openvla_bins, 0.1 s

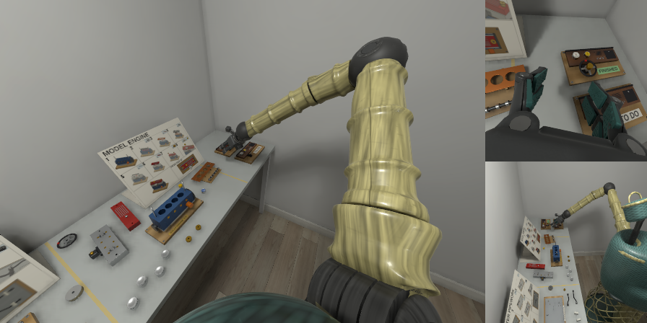R -77 -84 956, -38 24 89, 82 -34 45, 75. Base. Camera 623, 0 -80 -60

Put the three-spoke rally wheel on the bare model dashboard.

111 134 113 129 125 127 189 128 128 128
